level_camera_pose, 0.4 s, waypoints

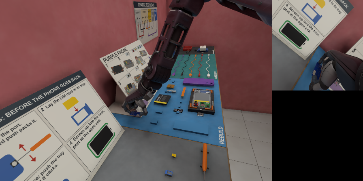R -43 341 469, 0 100 0, -90 0 43, 25, tips 13 14 91, 14 65 92, 5 37 54, -8 35 48, -18 34 44. Base. Camera 1201, -5 45 89, 99 12 0
R489585367500600500410500543025t500500500i500500500m500500500r500500500l500500500 B500500500

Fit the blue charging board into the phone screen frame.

R489585367500600500410500543010t500503499i501495499l501499501 B474497500
